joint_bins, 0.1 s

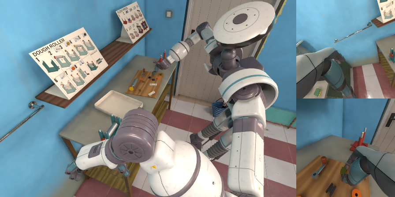R joints 99 96 -115 119 23 -73 160, 468 -689 846, 44 -10 -89, -19 -98 2, 9, tips 22 37 153, 23 80 155, 9 54 80. L joints 74 67 -10 99 69 -100 13, 656 564 1295, 0 0 -100, -100 0 0, 119, tips 21 14 152, 30 -130 154, 6 -130 154. Torso joints 489. Base. Camera 516 785 1796, 1 -75 -67, -100 -1 0

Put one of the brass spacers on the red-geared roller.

128 126 132 126 136 121 111 0 128 128 128 128 128 128 128 128 128 128 128 128 128 128 128 128 255 128 128 128 128 128 128 128 128 128 128 128 128 128
